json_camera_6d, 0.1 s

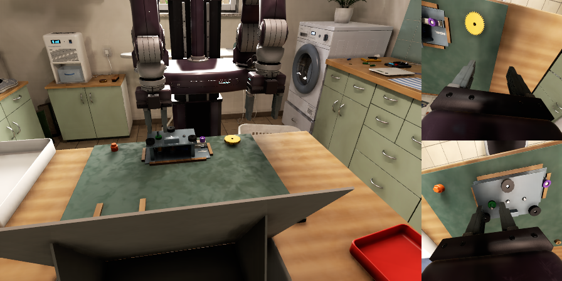R -160 -38 746, -1 87 50, 98 -8 16, 34. L 152 -77 740, -2 87 49, 99 -6 15, 70. Base. Camera 444, 1 -87 -49
{"right": {"position": [-0.160, -0.038, 0.746], "rotation": [-0.178, -0.493, 0.852, 0.984, -0.080, 0.160], "gripper": 0.034}, "left": {"position": [0.152, -0.077, 0.740], "rotation": [-0.161, -0.490, 0.856, 0.987, -0.060, 0.151], "gripper": 0.070}, "base": [0.000, 0.000, 0.000]}

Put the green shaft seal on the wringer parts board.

{"right": {"position": [-0.160, -0.033, 0.750], "rotation": [-0.178, -0.491, 0.852, 0.984, -0.080, 0.159], "gripper": 0.034}, "left": {"position": [0.152, -0.077, 0.740], "rotation": [-0.161, -0.490, 0.856, 0.987, -0.060, 0.151], "gripper": 0.070}, "base": [0.000, 0.000, 0.000]}
